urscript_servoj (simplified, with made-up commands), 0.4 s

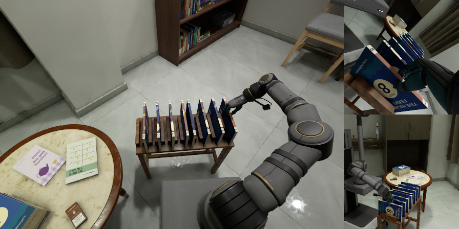R joints 64 73 63 68 -22 82 -106, 480 -146 597, -1 8 -100, -5 100 8, 9, tips 12 27 105, 20 48 106, 6 48 106. Torso joints 270. Base. Camera 14 154 1234, 60 -3 -80, -5 -100 0
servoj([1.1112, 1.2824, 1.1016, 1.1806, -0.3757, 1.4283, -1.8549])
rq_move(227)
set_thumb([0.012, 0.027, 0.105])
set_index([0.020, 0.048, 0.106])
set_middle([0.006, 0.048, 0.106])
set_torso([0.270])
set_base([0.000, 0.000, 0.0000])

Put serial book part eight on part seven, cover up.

servoj([1.1132, 1.2636, 1.1032, 1.1981, -0.3774, 1.4209, -1.8427])
rq_move(255)
set_thumb([0.015, 0.052, 0.095])
set_index([0.018, 0.039, 0.102])
set_middle([0.005, 0.040, 0.100])
set_base([0.000, 0.000, -0.0003])
